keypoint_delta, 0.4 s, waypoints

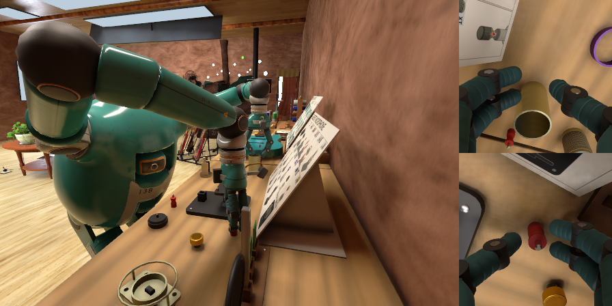R 9 294 469, 2 100 -7, 26 -8 -96, 25, tips 0 -22 146, 12 20 147, -12 20 147. L 108 214 825, 0 100 -1, -100 0 -5, 25, tips 0 21 145, 12 -20 147, -12 -21 146. Base. Camera 328, 0 26 97, 100 1 0

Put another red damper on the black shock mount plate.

R500516500503500485495502514t500509500i500493500m500491500 L500500500504500500495500500t500500500i500500500m500500500 B500500500
